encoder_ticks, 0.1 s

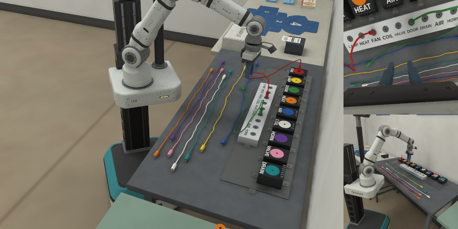R joints -53 26 89 0 66 10, 394 449 200, -1 0 -100, 69 -73 0, 29. Torso joints 479. Base. Camera 1651 -252 994, -78 21 -59, 26 96 0
1442,2342,3058,2051,2796,2160,29,479,0,0,2048

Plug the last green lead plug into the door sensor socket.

1429,2406,2967,2115,2947,2322,29,479,0,0,2048
